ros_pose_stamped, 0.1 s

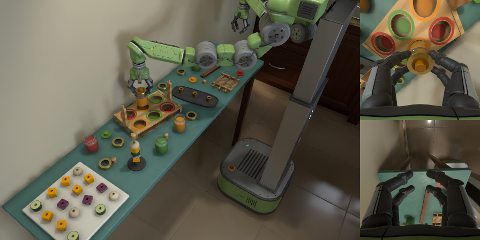R 469 -362 140, 0 -1 -100, -100 1 0, 26, tips 18 -21 147, 18 21 146, -18 21 146, -18 -21 146. L 566 524 148, 0 0 -100, 77 63 0, 34, tips 20 25 144, 18 -25 144, -18 -28 145, -18 30 145. Base. Camera -260 1405 1131, 39 -59 -70, -82 -57 3
right_pose: {position: {x: 0.4693, y: -0.3625, z: 0.1401}, orientation: {x: 0.703, y: -0.711, z: 0.004, w: 0.002}}
right_gripper: {position: 0.0264}
right_thumb: {thumb_x: 0.0185, thumb_y: -0.0213, thumb_z: 0.1465}
right_index: {index_x: 0.0184, index_y: 0.0212, index_z: 0.1464}
right_middle: {middle_x: -0.0184, middle_y: 0.0211, middle_z: 0.1464}
right_ring: {ring_x: -0.0184, ring_y: -0.0208, ring_z: 0.1465}
left_pose: {position: {x: 0.5661, y: 0.5235, z: 0.1483}, orientation: {x: 0.429, y: 0.903, z: 0.000, w: 0.003}}
left_gripper: {position: 0.0342}
left_thumb: {thumb_x: 0.0203, thumb_y: 0.0250, thumb_z: 0.1444}
left_index: {index_x: 0.0184, index_y: -0.0252, index_z: 0.1444}
left_middle: {middle_x: -0.0184, middle_y: -0.0281, middle_z: 0.1452}
left_ring: {ring_x: -0.0184, ring_y: 0.0298, ring_z: 0.1452}
base: {forward: 0.0000, left: 0.0000, turn_left: 0.000}

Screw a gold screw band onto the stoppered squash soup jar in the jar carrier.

right_pose: {position: {x: 0.4691, y: -0.3632, z: 0.1398}, orientation: {x: 0.703, y: -0.711, z: 0.003, w: 0.001}}
right_gripper: {position: 0.0265}
right_thumb: {thumb_x: 0.0185, thumb_y: -0.0206, thumb_z: 0.1468}
right_index: {index_x: 0.0184, index_y: 0.0211, index_z: 0.1463}
right_middle: {middle_x: -0.0184, middle_y: 0.0209, middle_z: 0.1464}
right_ring: {ring_x: -0.0184, ring_y: -0.0203, ring_z: 0.1464}
left_pose: {position: {x: 0.5673, y: 0.5216, z: 0.1465}, orientation: {x: 0.431, y: 0.902, z: 0.003, w: 0.003}}
left_gripper: {position: 0.0193}
left_thumb: {thumb_x: 0.0183, thumb_y: -0.0047, thumb_z: 0.1309}
left_index: {index_x: 0.0184, index_y: 0.0177, index_z: 0.1213}
left_middle: {middle_x: -0.0184, middle_y: 0.0182, middle_z: 0.1214}
left_ring: {ring_x: -0.0184, ring_y: -0.0183, ring_z: 0.1211}
base: {forward: -0.0001, left: 0.0000, turn_left: 0.000}
